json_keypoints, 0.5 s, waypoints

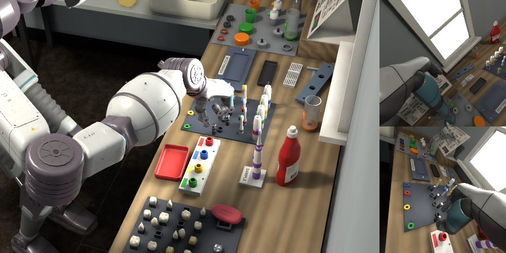R 589 195 63, 0 -1 -100, 40 92 -1, 16, tips 22 33 153, 23 84 155, 9 54 93. L 513 653 318, 0 0 -100, -100 0 0, 119, tips 21 13 152, 30 -130 154, 6 -130 154. Camera 1278 -934 1269, -41 60 -68, 83 55 -2
{"right": {"points": [589.0, 196.2, 183.3, 581.5, 178.6, 63.5, 595.8, 211.5, 63.1], "thumb": [21.6, 32.6, 153.1], "index": [23.0, 83.6, 155.1], "middle": [8.7, 54.1, 92.9]}, "left": {"points": [513.1, 652.6, 437.6, 443.6, 652.6, 317.6, 582.6, 652.6, 317.7], "thumb": [21.4, 13.5, 151.9], "index": [29.9, -129.6, 153.6], "middle": [5.7, -130.1, 154.5]}}

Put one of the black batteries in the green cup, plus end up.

{"right": {"points": [588.8, 196.4, 162.5, 582.6, 181.6, 42.7, 594.4, 208.7, 42.4], "thumb": [20.9, 37.2, 153.0], "index": [23.5, 78.2, 154.7], "middle": [7.7, 54.1, 92.8]}, "left": {"points": [513.1, 652.5, 437.7, 443.7, 652.4, 317.6, 582.7, 652.4, 317.7]}}
